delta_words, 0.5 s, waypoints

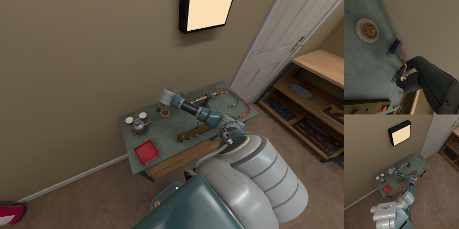R 78 609 498, 68 73 -4, -18 22 96, 11, tips 16 34 124, 24 59 125, 7 62 126, -10 43 56, -22 41 51. Base. Head -35 55. Camera 751, 0 82 57, 100 0 0

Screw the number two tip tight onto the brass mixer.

R right 1 down 13 away 15 tipnear 9 ccw 14 tipright 12 close 11t501510497i499495498m500495498r500500500l500500500 B500500500
